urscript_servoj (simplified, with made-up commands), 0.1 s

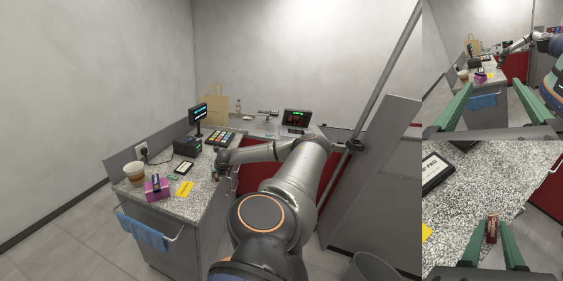R joints 75 115 -100 112 -127 50 71, 276 -644 21, 31 -45 -84, -82 -57 -1, 28. L joints 52 35 -20 96 -56 83 -46, 427 90 312, -14 -98 -17, -99 14 -2, 80. Torso joints 339. Camera 75 -85 529, 34 -82 -45, -92 -38 0
right: servoj([1.3165, 2.0068, -1.7453, 1.9487, -2.2178, 0.8668, 1.2410])
right: rq_move(165)
left: servoj([0.9027, 0.6144, -0.3440, 1.6725, -0.9756, 1.4483, -0.8103])
left: rq_move(0)
set_torso([0.339])

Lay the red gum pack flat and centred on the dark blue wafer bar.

right: servoj([1.3164, 2.0074, -1.7456, 1.9484, -2.2179, 0.8657, 1.2415])
right: rq_move(169)
